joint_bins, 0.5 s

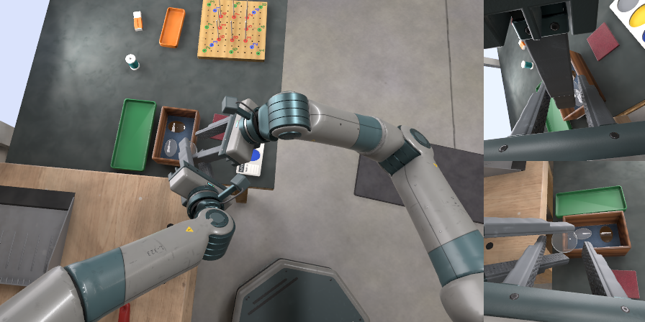R joints 53 30 -40 110 -116 79 21, 669 -56 154, 39 60 -70, 65 -71 -25, 57. L joints 113 9 -128 117 34 -60 -118, 672 -42 144, 76 -23 -62, -65 -36 -67, 43. Torso joints 654. Camera 438 -23 875, 20 -13 -97, -56 -83 0

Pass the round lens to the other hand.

127 125 126 124 125 125 126 113 128 128 128 128 128 128 128 77 128
